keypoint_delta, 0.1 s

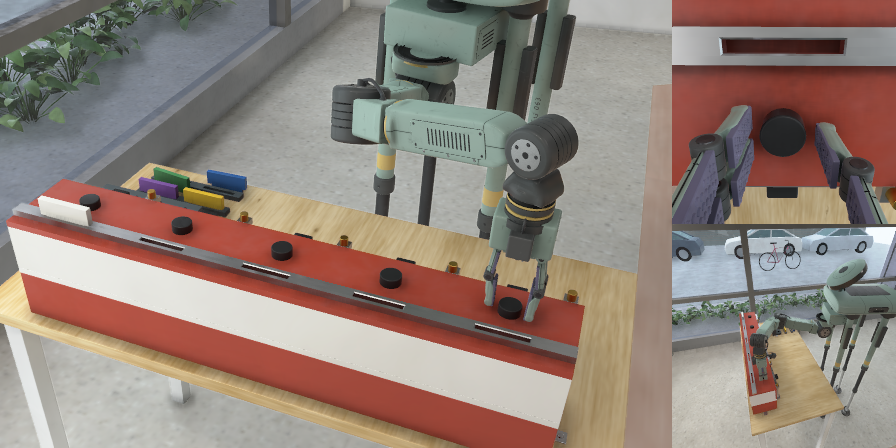R 268 689 832, 0 100 0, -93 0 36, 46. Base. Camera 1679, 1 56 83, 100 -2 0

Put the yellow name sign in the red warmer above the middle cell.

R494480506499500500500500502 B500500500
